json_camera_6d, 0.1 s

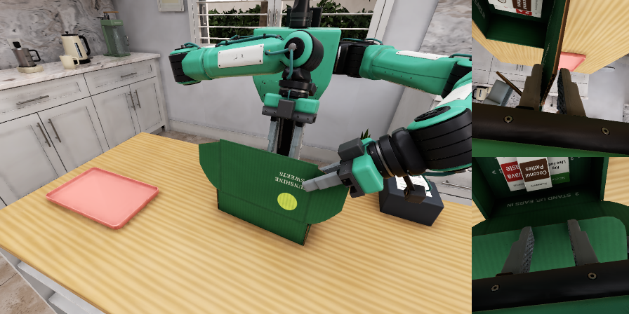R 107 -17 517, -14 94 31, 87 26 -41, 40. L 151 49 444, -68 36 64, -47 46 -75, 19. Base. Camera 471, 0 -85 -53
{"right": {"position": [0.107, -0.017, 0.517], "rotation": [0.465, -0.211, 0.860, 0.875, 0.260, -0.409], "gripper": 0.040}, "left": {"position": [0.151, 0.049, 0.444], "rotation": [0.564, 0.812, 0.150, -0.466, 0.464, -0.753], "gripper": 0.019}, "base": [0.000, 0.000, 0.000]}

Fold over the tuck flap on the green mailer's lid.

{"right": {"position": [0.123, -0.048, 0.537], "rotation": [0.474, -0.209, 0.856, 0.870, 0.260, -0.418], "gripper": 0.041}, "left": {"position": [0.159, 0.049, 0.438], "rotation": [0.583, 0.800, 0.145, -0.463, 0.473, -0.749], "gripper": 0.040}, "base": [0.000, 0.000, 0.000]}
